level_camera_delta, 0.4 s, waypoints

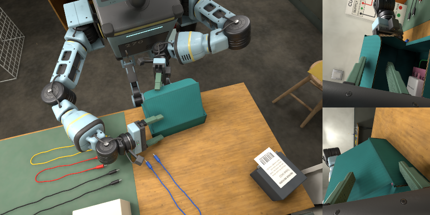R -50 667 291, 82 29 50, -6 90 -43, 91. L -52 606 419, -8 1 -100, -1 100 2, 42. Base. Camera 763, -6 87 50, 100 7 0

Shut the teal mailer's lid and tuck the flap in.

R498501507485495491499 L495532514553500519511 B500500500
